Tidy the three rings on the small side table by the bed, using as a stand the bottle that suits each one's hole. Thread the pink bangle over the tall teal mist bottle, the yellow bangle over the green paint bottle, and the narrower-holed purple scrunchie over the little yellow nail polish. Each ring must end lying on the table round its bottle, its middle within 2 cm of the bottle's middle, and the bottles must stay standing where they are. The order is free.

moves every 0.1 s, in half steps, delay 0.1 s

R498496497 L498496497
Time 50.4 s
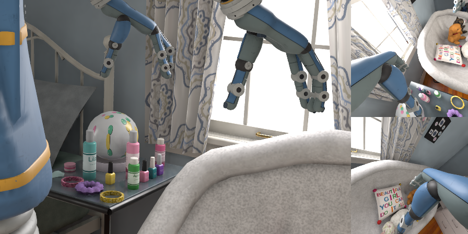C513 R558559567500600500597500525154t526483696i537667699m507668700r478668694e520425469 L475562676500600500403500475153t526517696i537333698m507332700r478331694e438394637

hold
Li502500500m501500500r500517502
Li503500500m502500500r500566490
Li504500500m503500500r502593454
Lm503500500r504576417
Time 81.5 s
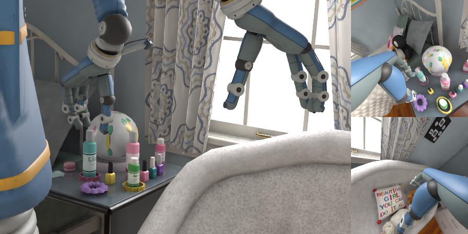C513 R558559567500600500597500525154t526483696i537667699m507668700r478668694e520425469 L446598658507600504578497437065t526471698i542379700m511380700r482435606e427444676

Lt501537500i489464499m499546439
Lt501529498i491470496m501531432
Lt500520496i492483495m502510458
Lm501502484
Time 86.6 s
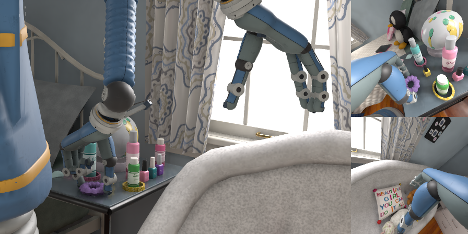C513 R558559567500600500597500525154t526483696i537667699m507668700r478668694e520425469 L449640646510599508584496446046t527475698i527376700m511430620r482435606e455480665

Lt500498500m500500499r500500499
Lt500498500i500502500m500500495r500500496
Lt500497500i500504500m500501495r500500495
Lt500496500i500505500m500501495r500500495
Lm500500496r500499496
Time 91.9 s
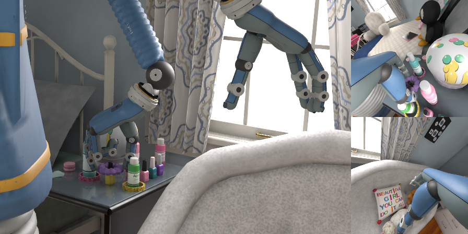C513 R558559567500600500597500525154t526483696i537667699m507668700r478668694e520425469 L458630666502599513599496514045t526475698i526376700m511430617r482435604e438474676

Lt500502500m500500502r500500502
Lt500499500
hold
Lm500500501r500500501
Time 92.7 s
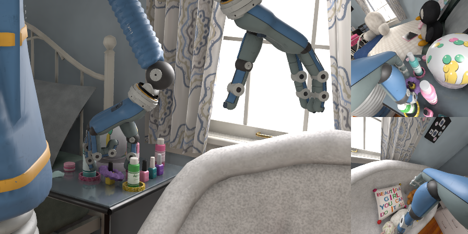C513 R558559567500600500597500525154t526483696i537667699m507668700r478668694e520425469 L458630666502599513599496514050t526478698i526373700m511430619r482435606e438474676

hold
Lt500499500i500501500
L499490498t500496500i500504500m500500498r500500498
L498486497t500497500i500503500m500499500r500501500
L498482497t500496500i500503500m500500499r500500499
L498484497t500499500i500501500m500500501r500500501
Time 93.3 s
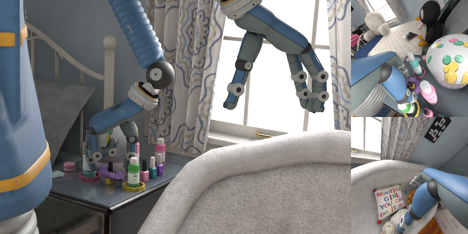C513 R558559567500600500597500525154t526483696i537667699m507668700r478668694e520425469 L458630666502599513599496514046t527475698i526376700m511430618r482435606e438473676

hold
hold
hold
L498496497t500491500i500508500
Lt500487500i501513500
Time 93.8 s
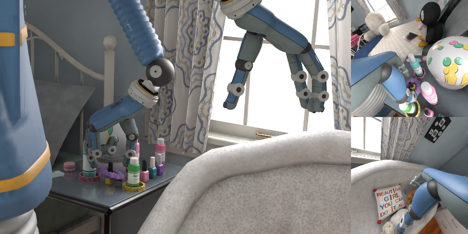C513 R558559567500600500597500525154t526483696i537667699m507668700r478668694e520425469 L458628666502599513599496514044t527474698i527376700m511430619r481435606e437472676

Lt500487500i501513500
Lt500496499i500504499r500500499
Lt500498500i500503500r500500501
Lt500498500i500503500r500500499
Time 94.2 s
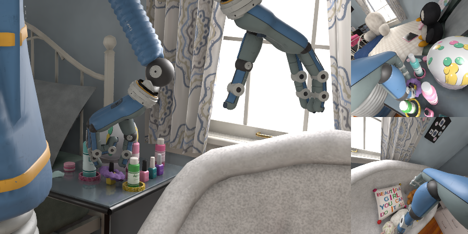C513 R558559567500600500597500525154t526483696i537667699m507668700r478668694e520425469 L458628666502599513599496514025t527461698i528389700m511430619r481435606e437472676

Lt500496500i500504500m500500496r500499497
Lt500499500i500502500m500500501r501500500
L499498498r500500502
L499502498
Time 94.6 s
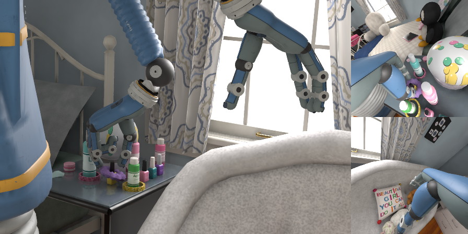C513 R558559567500600500597500525154t526483696i537667699m507668700r478668694e520425469 L458628666502599513599496514021t527459698i528392700m511430617r482435604e437472676

L499508498
L499510498
L499512498t500499500
L499510498
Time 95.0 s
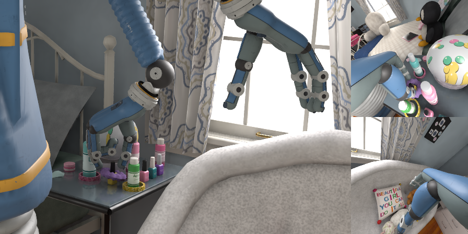C513 R558559567500600500597500525154t526483696i537667699m507668700r478668694e520425469 L458629666502599513599497514022t527459698i528391700m511430620r482435607e438473676

L498510497
L498510497
L496510498
L497510500
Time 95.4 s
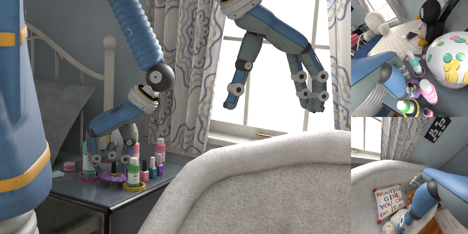C513 R558559567500600500597500525154t526483696i537667699m507668700r478668694e520425469 L458632666502599513599497514021t527458698i528391700m511430620r481435607e439475675

L497510500
L498510497
L498510497t500501500
hold
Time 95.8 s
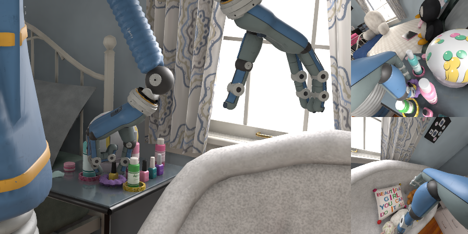C513 R558559567500600500597500525154t526483696i537667699m507668700r478668694e520425469 L458634666502599513599496514021t527458698i528391700m511430620r481435607e440476675

hold
hold
hold
hold
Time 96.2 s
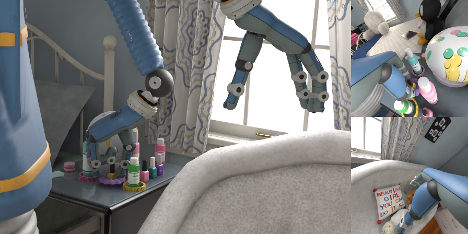C513 R558559568500600500597500525154t526483696i537667699m507668700r478668694e520425469 L458636666502599513599496514022t527459698i528391700m511430620r481435607e440477675

hold
L497494500
L497486500
L497472500
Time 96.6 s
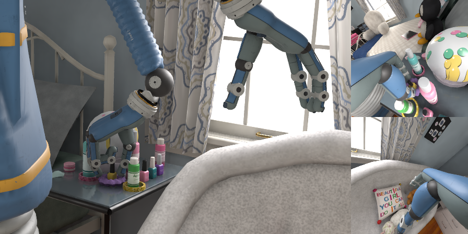C513 R558559567500600500597500525154t526483696i537667699m507668700r478668694e520425469 L458635666502599513599496514022t527459698i528391700m511430620r481435607e440477675

L499450498
L496430495500502500500t500504500i499496500
L490406493500510500500t500512500i499488500
L476392485500520503500
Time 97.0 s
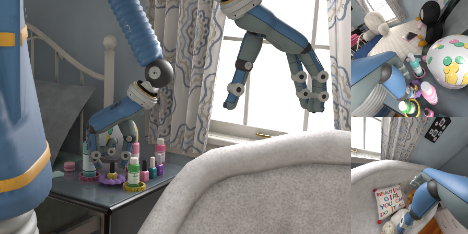C513 R558559567500600500597500525154t526483696i537667699m507668700r478668694e520425469 L458627666503599513599496513025t526461698i527389700m511430620r481435607e437473676

L458386474498530504500e448438517
L439392463498536507500e448446514
L425404454498538507500e447456513
L418418452500536507500e453464511
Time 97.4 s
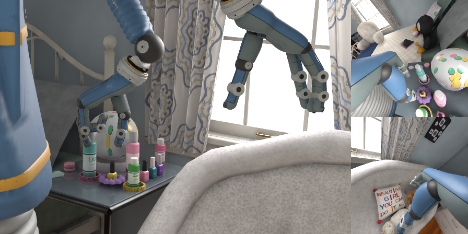C513 R558559567500600500597500525154t526483696i537667699m507668700r478668694e520425469 L451609662504599510600496496040t526471698i527380700m511430620r481435607e426461680

L423434455499532506500
L433448461499526506500
L450464470499518506500
L463476478500512507500
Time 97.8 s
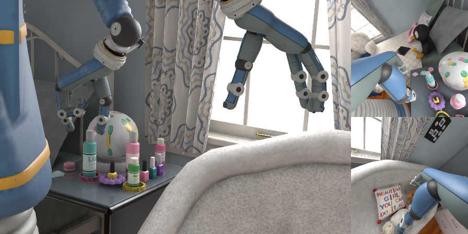C513 R558559567500600500597500525154t526483696i537667699m507668700r478668694e520425469 L440599654505599509597497477040t526471698i527380700m511430620r481435607e415456682

hold
hold
hold
hold
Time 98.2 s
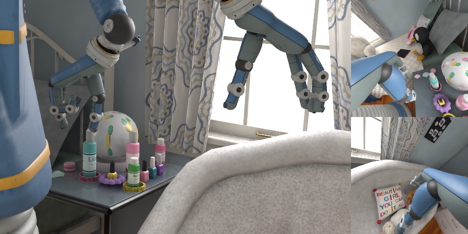C513 R558559567500600500597500525154t526483696i537667699m507668700r478668694e520425469 L436597652503600509596499473040t526471698i527379700m511430620r481435607e414455682

L496496498
hold
hold
L496496498
hold
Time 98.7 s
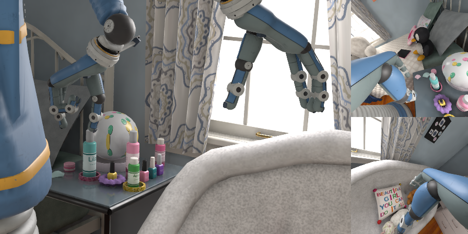C513 R558559567500600500597500525154t526483696i537667699m507668700r478668694e520425469 L436597652503600509596500473040t526471698i527379700m511430620r481435607e414455682

hold
hold
hold
hold
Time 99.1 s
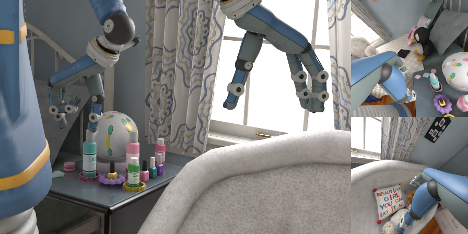C513 R558559567500600500597500525154t526483696i537667699m507668700r478668694e520425469 L436597652503600509596500473040t526471698i527379700m511430620r481435607e414455682

hold
hold
hold
hold
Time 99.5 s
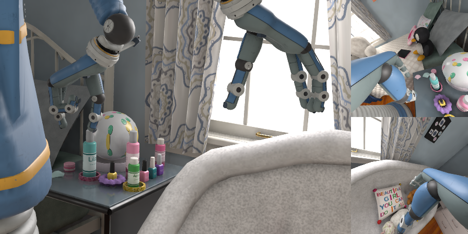C513 R558559567500600500597500525154t526483696i537667699m507668700r478668694e520425469 L436597652503600509596500473040t526471698i527379700m511430620r481435607e414455682

hold
hold
hold
hold
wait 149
done
